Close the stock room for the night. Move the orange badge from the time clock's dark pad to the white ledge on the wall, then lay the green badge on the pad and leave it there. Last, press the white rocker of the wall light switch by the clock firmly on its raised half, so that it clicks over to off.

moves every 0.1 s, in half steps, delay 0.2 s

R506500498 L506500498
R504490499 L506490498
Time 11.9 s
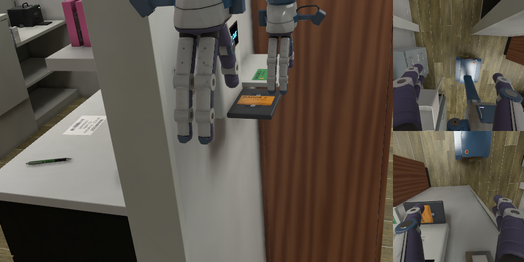C527 R535591486500600500468500405126t500425646i512574647m488574647e616516459 L499557379500600500532500595126t500575645i512426647m488426647e579517352

R504478499e453508516 L506478498e445514518
R504462499e453490516 L506464498e447494518
R506452498e453480516 L508452497e445486518
R506452498e453482516 L509452497e445490518
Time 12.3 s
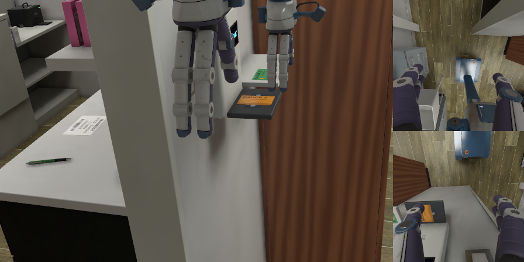C527 R535588486500600500468500405126t500425646i512574647m488574647e616515459 L499553379500600500532500595126t500575645i512426647m488426647e579516352

R506456498e453484516 L508458497e445490518
R504470499e451492517 L506474498e447496518
hold
R504498499
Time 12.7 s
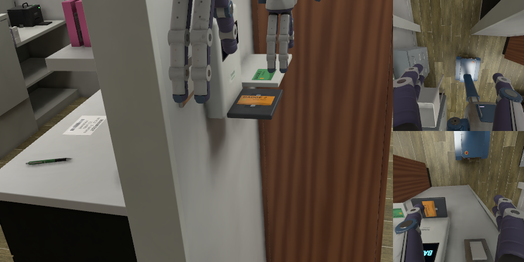C527 R535579486500600500468500405126t500425646i512574647m488574647e616505459 L499544379500600500532500595126t500575645i512426647m488426647e579506352

hold
hold
hold
R497520491497510511500t500509500i500491500m500491500
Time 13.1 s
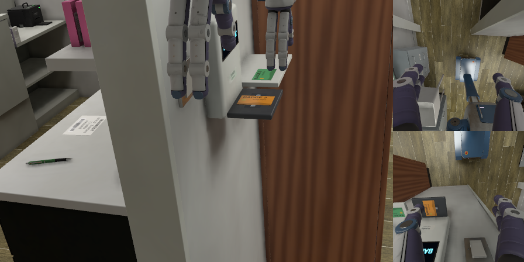C527 R535579486500600500468500405126t500425646i512574647m488574647e616503459 L499544379500600500532500595126t500575645i512426647m488426647e579504352

R488542483497522522500t500512500i500488500m500488500
R488550483496528527500t500511500i500489500m500489500
R489546485496528527500t500508499i500490499m500490499
R492542490494528527500t500507500i500489500m500489500
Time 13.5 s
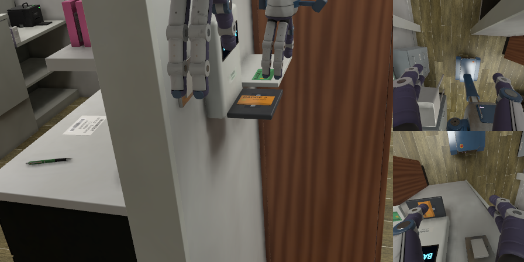C527 R533584484491600499459495409111t500435646i512564647m488564647e617503458 L499544379500600500532500595126t500575645i512426647m488426647e579504352

R496536495496528525500t500506500i500489500m500489500
R499532498496528525500t500506500i500488500m500488500
R501530502498530524500t500507500i500489500m500489500
R502528506498530524500t500508500i500489500m500489500
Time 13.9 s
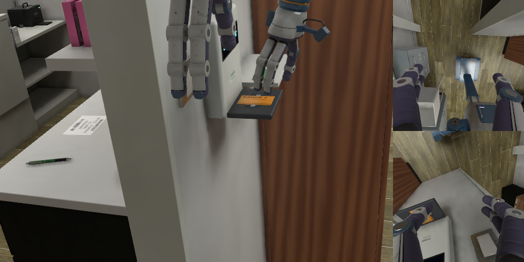C527 R530594482472596500443483419091t500443646i512551647m488551647e621501458 L499544379500600500532500595126t500575645i512426647m488426647e579504352

R503526508498528524500t500508500i500490500m500490500
R503526509498528524500t500509500i500495500m500495500
R504524511498530524500t500509500i500496500m500496500
R506526513498530524500t500509500
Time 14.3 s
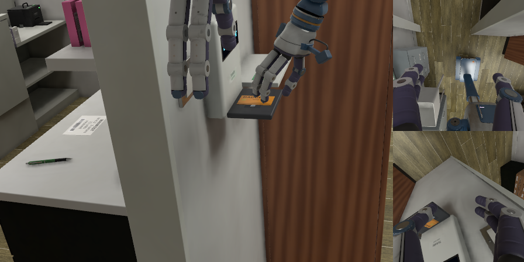C527 R529600484456590505431471433069t500452646i512538647m488538647e623500458 L499544379500600500532500595126t500575645i512426647m488426647e579504352

R509524514498528524500t500500499i500496500m500496500
R511526513498530524500t500507499i500491499m500491499
R511526515498530524500t500503499i500498499m500498499
R511528515499528523500t500512499i500494499m500494499
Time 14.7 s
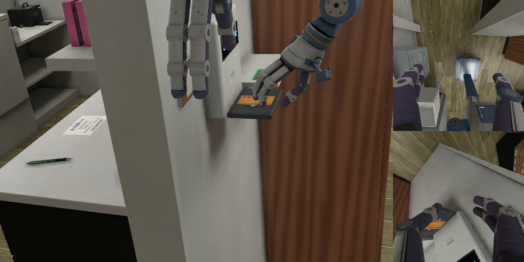C527 R529606487443581514425456450058t500460645i512535647m488535647e624501460 L499544379500600500532500595126t500575645i512426647m488426647e579504352

R513530513498528524500t500501500i500504500m500504500
R515532514498530524500
R518530515498530524500t500496501
R520528515498528524500
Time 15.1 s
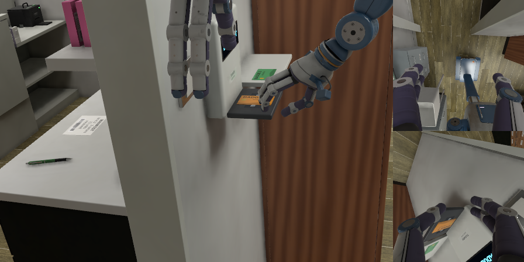C527 R531612490434571525425442468048t500467645i512532646m488532646e619502461 L499544379500600500532500595126t500575645i512426647m488426647e579504352

R520526515498528524500
R519524519498528526500
R519522519500528525500
R522518520500528525500
